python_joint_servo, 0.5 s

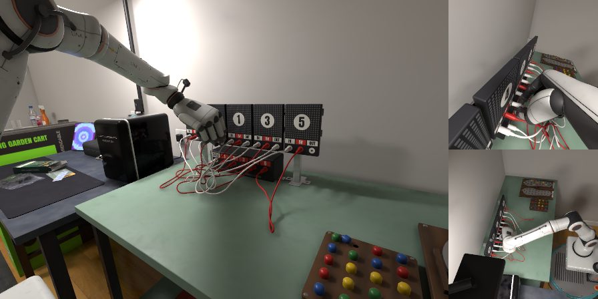R joints -24 27 82 -75 90 110, 730 92 904, 41 -4 -91, 0 -100 4, 0, tips 27 54 177, 28 76 177, 9 62 105, -14 57 94, -30 56 85. Torso joints 328. Base. Camera 130 -386 1097, 77 58 -28, 59 -81 -6
arm.servo_j([-0.427, 0.469, 1.425, -1.301, 1.566, 1.925])
arm.gripper.move(0.000)
arm.move_thumb(0.027, 0.054, 0.177)
arm.move_index(0.028, 0.076, 0.177)
arm.move_middle(0.009, 0.062, 0.105)
arm.move_ring(-0.014, 0.057, 0.094)
arm.move_little(-0.030, 0.056, 0.085)
torso.move(0.328)
base.move(0.000, 0.000, 0.000)

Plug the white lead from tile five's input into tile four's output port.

arm.servo_j([-0.427, 0.467, 1.423, -1.302, 1.564, 1.926])
arm.move_thumb(0.030, 0.070, 0.170)
arm.move_index(0.027, 0.086, 0.177)
arm.move_middle(0.009, 0.061, 0.105)
arm.move_ring(-0.014, 0.056, 0.094)
